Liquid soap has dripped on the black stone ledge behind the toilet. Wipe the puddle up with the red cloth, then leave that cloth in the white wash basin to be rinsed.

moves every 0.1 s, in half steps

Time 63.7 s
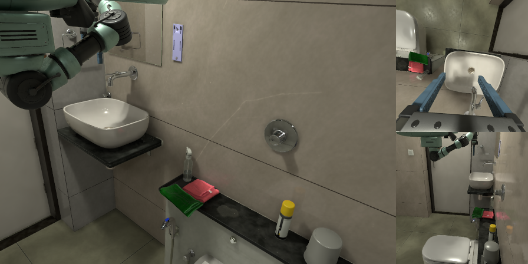C524 R400551519500600500420500560080e441513462

hold
R500504500
R500518500e500518500
R500534500e500536500
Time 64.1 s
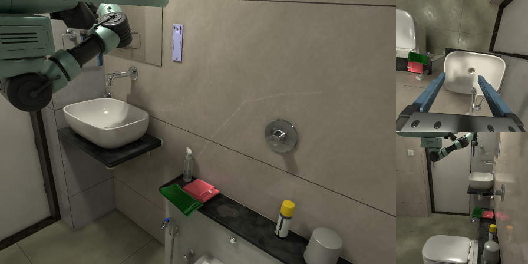C524 R400553519500600500420500560080e441515462

R500546500e500544500
R500552500e503548499
R500550500e503548499
R500544500e500544500
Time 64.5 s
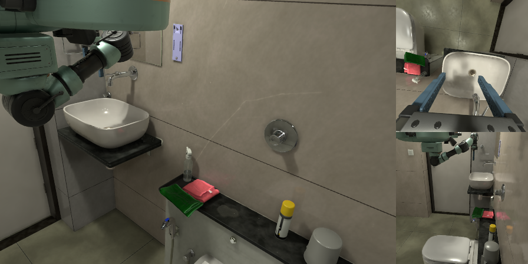C524 R400565519500600500420500560080e441525462

R500542500e500542500
R500534500e497538501
R500520500e496526500
hold
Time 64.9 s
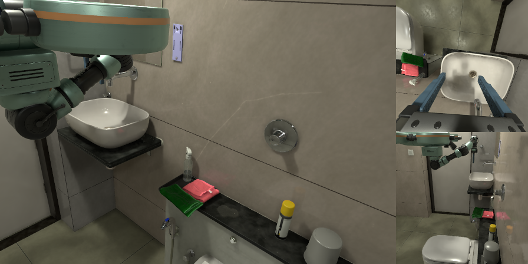C524 R400571519500600500420500560080e441533462

hold
hold
hold
hold
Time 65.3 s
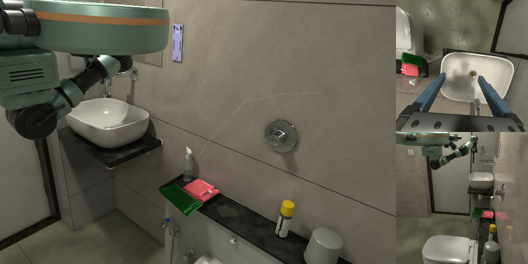C524 R400571519500600500420500560080e441533462

R513510494501500498490
R531522488
R553538483504502498500
R571552476508502495500
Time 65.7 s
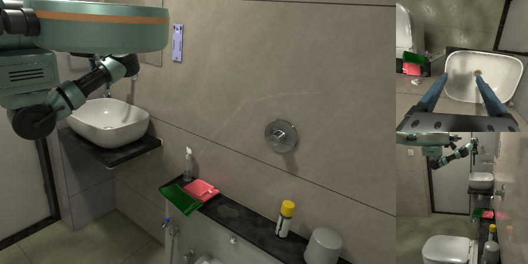C524 R408577517502600503420500560070e447536458

R582560471509502494500
R586564468507502493500e562530437
R587564469506502494500e556528433
R587564469506502494500e551530428
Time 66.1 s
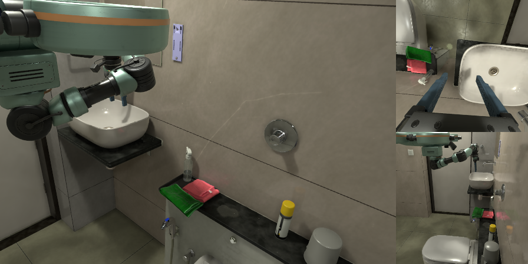C524 R427591510507599508421500561070e461543444

R588564468507502493500
R588564468507502493500
R587562469507504493500
R587564469506504494500
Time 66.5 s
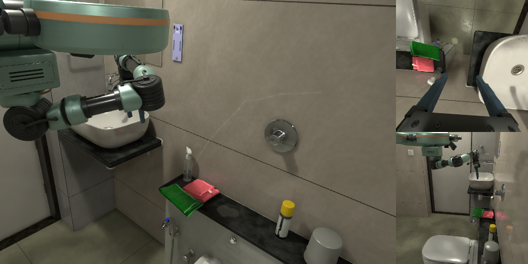C524 R447605503512598514422501563070e470551429

R589564470508502495500e522534427
R590564469509502494500
R588562468507502493500
R586562468507502493500
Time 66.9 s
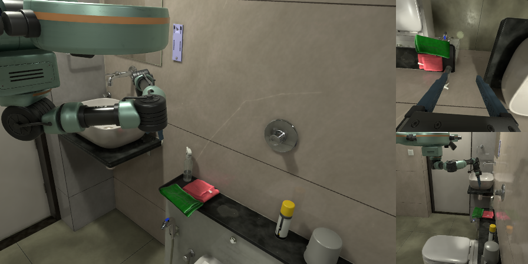C524 R464618497516597519423500564070e474560413

R587564469507502493500
R588564468507502493500e500532443
R588562468507502493500
R587562469509502494500
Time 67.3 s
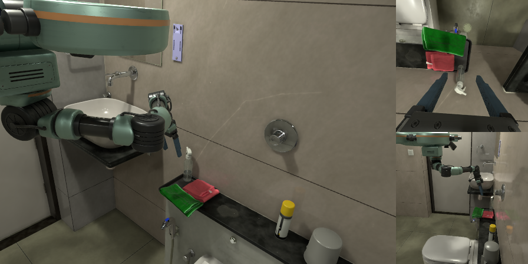C524 R486633490521595524424500565070e474568400

R588564468509504494500
R588562468507504493500e491536466
R584558470507502493500e491528473
R575554474507502493500e490530478
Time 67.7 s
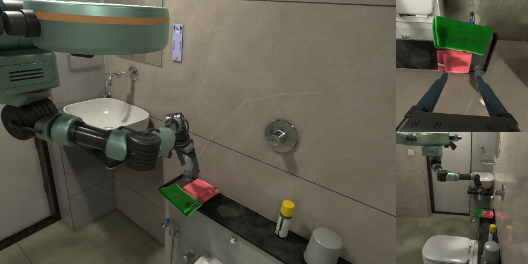C524 R505647483526592529426500567070e472576392

R558542479e492526486
R539528487504502498500e495516492
R518512494
R506502499
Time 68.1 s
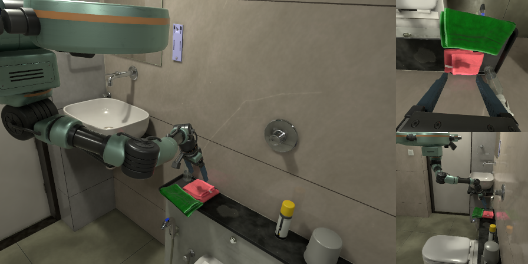C524 R512652481528591531426500567070e471580390

R500500500
R500500500
R500502500
R501512506
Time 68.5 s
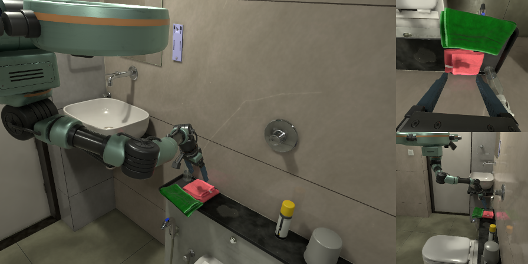C524 R512652481528591531426500568070e471580390

R504526512500498500500
R508544517
R511556521500496500500
R508552517
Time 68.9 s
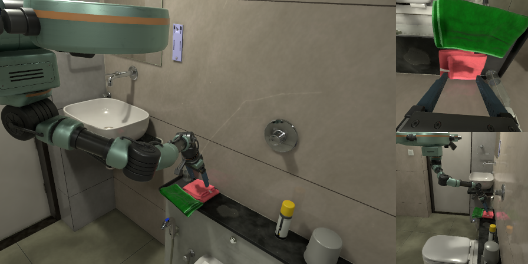C524 R514662485527591532425500566070e471586395

R504544512
R503538507
R502534504e498510511
R501528503
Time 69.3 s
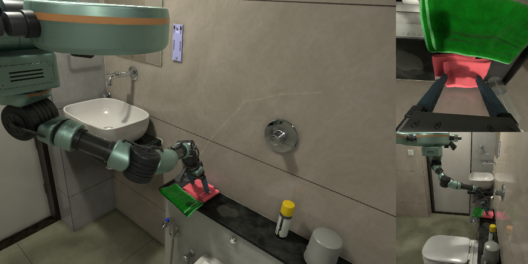C524 R514671486527591532425500566070e470590399

R502522501
R498516499
hold
hold
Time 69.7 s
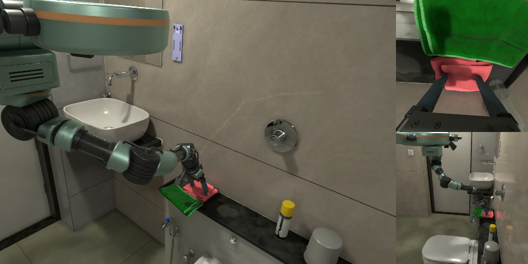C524 R514673486528591532425500566070e470591399

hold
R501506498
R501510498
R500508500
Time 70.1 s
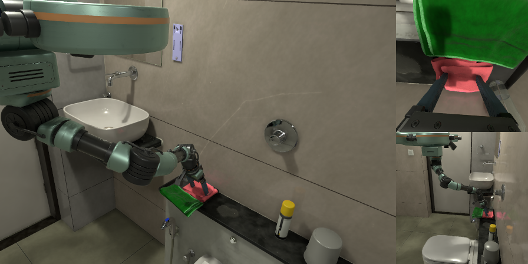C524 R514674486528591532425500566070e470592400

hold
hold
R500506500500500500490
R500506500500500500490
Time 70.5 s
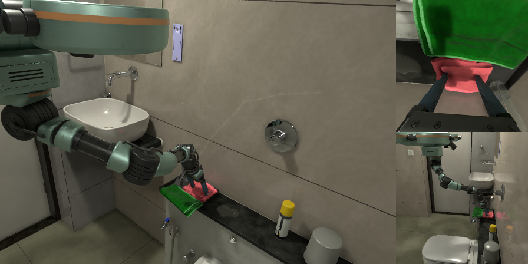C524 R514674486528590532425501566061e470592400

R500504500499500502490
hold
hold
hold
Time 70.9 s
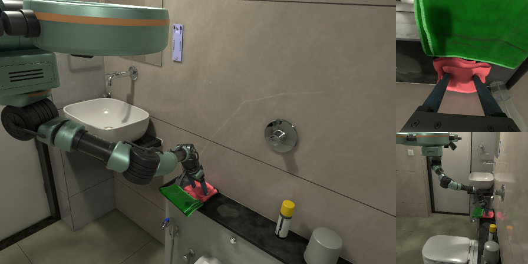C524 R515674486528591531425501566058e470592400

hold
hold
hold
hold
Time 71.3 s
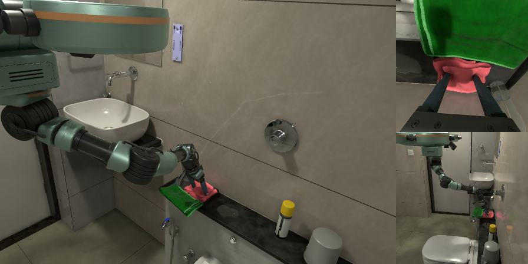C524 R515674486528591531425501566058e470592400

hold
hold
hold
hold
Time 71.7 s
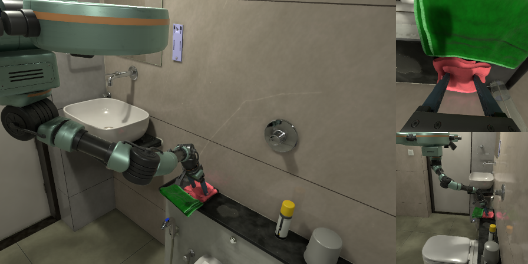C524 R515674486528591531425501566058e470592400

hold
hold
hold
hold
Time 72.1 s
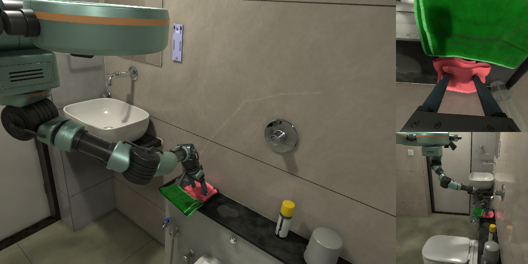C524 R515674486528591531425501566058e470592400

hold
hold
hold
hold
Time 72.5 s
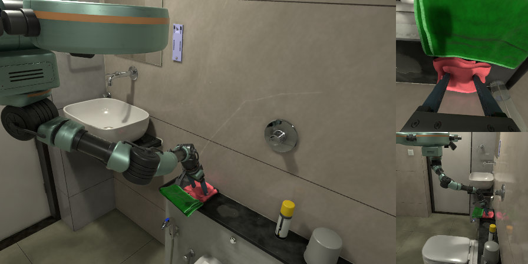C524 R515674486528591531425501566058e470592400

hold
hold
hold
hold
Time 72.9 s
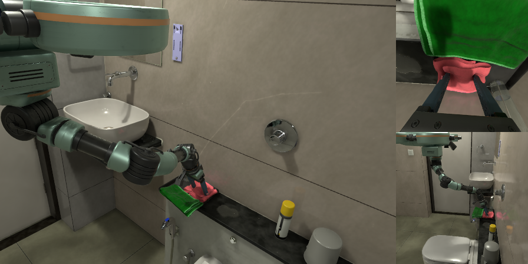C524 R515674486528591531425501566058e470592400

hold
hold
hold
hold
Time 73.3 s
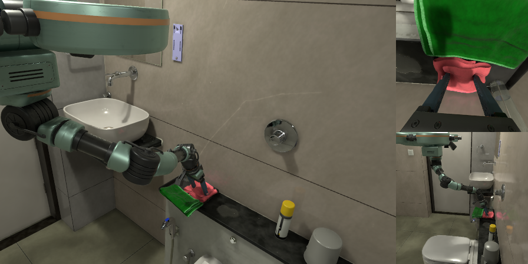C524 R514674486528591531425501566058e470592400

hold
hold
hold
hold
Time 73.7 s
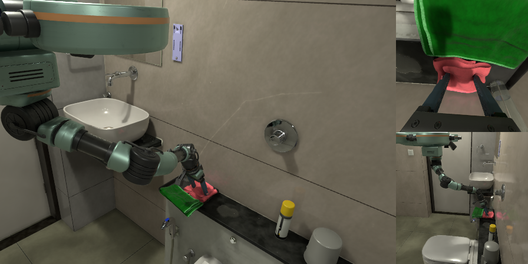C524 R514674486528591531425501566058e470592400

hold
hold
hold
hold
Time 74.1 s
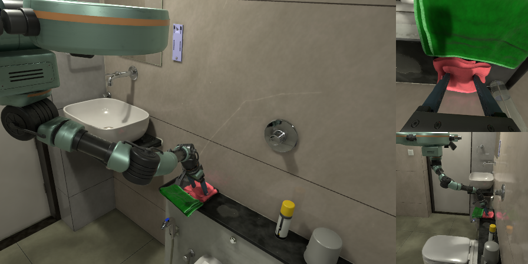C524 R514674486528591531425501566058e470592400

hold
hold
hold
hold
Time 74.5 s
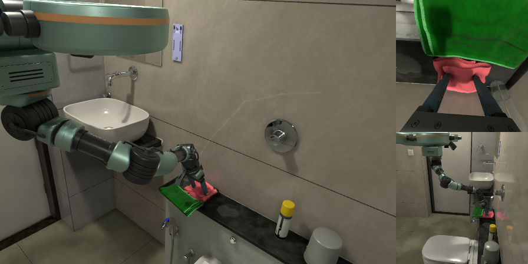C524 R514674486528591531425501566058e470592400

hold
hold
hold
hold
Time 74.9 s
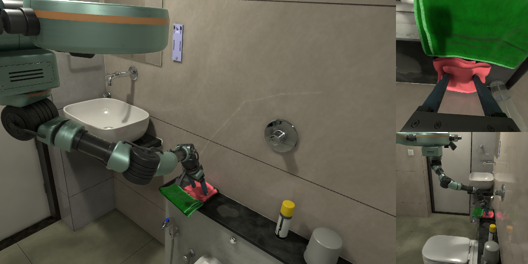C524 R514674486528591531425501566058e470592400

hold
hold
hold
hold
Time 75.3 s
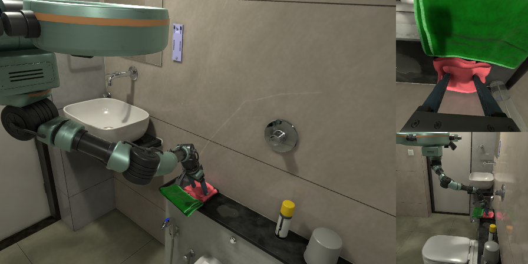C524 R514674486528591531425501566058e470592400

R497504501502500501490
R497504501502500501490
R497506501500500500493
hold
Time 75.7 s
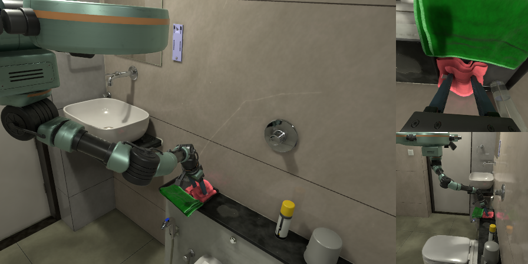C524 R514674486529590532425501566043e470592400

hold
hold
R499504502501500503490
hold
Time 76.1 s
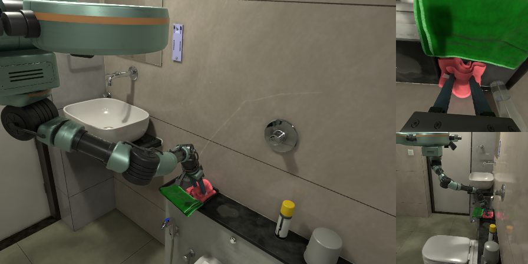C524 R515674486528591532425501566034e470592400

R497504501501498503497
hold
R499504502500500500500
hold
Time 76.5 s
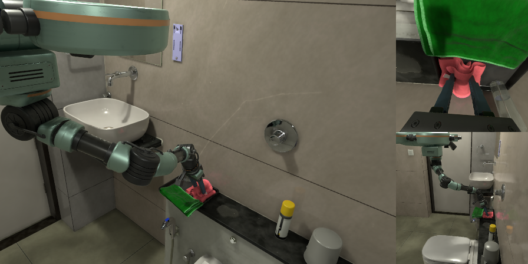C524 R514674486528591532424500566032e470592400

R497506501499500502490
R497504501499500502490
R497504501500500500492
hold
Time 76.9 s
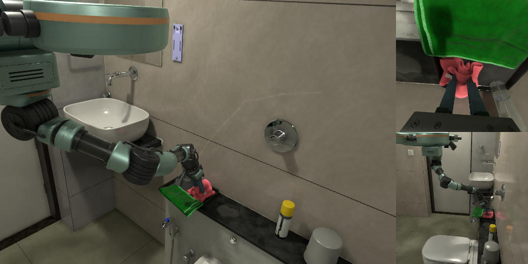C524 R514674486529591531425501566021e470592400

hold
R499506502501500503500
R499506502501500503490
R497506501499500502490
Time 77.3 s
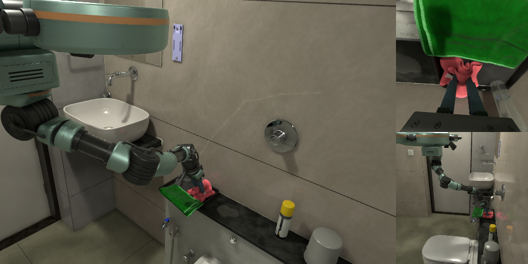C524 R515674486528591532425500566019e470592400

R497506501499500502490
R497506501500498500490
R497506501500498500491
hold
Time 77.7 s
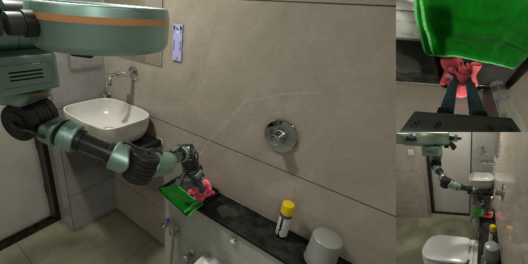C524 R514674486528590532424501565018e470592399

R497498501
R497484498
R498464496
R499442494
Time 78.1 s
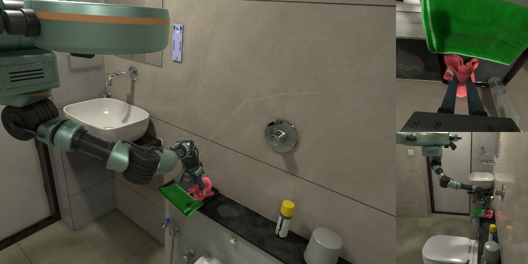C524 R514668485528591532424500565018e470590398

R504432490e508460479
R514438481500498500500e506462478
R526458469500494500500e503470476
R540478461500492500500e499484476
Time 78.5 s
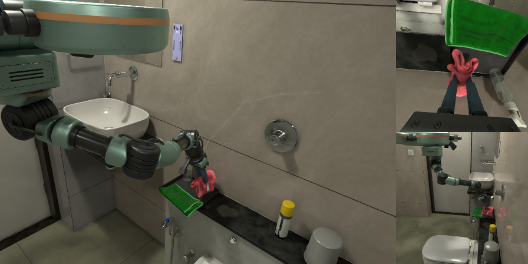C524 R518657480527591532423500563018e471583393

R551496456500492500500
R557510450500490500500
R548516457500490500500
R536512468500494500500
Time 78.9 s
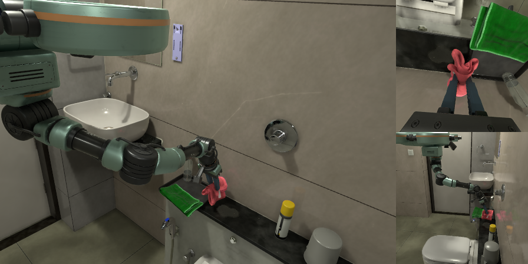C524 R529659471525591534419500559018e470584389

R522508480500496500500
hold
hold
hold
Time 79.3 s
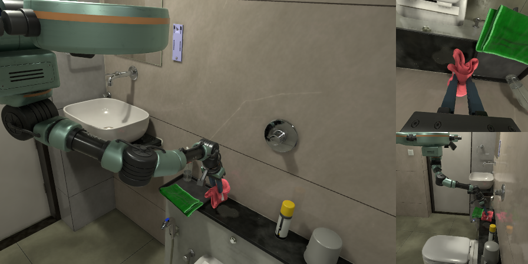C524 R531659469524591535418500558018e470585389

hold
R500500500
hold
hold
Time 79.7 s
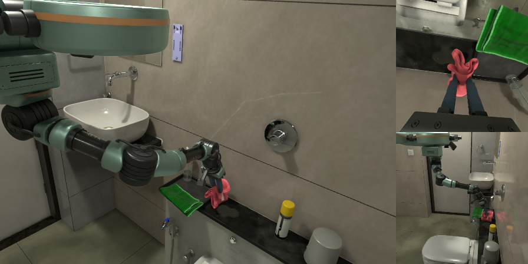C524 R531659469524591534418500558018e470585389

hold
hold
R500500500500498500500
hold
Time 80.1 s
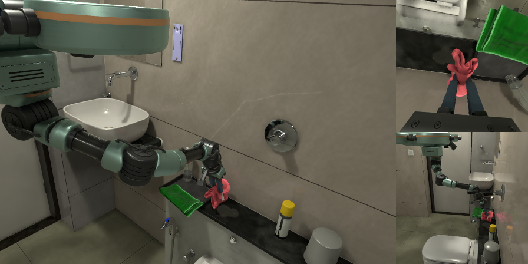C524 R531659469524591535418500557018e470585389

R499512502
R499528502
R497538501e499514509
R497542501
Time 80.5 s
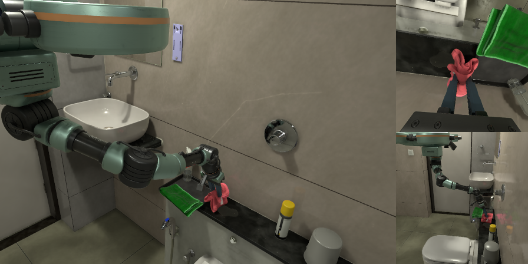C524 R531666469524591535418500557018e470587391

R500538500
R501532498
R501526498
R501522498
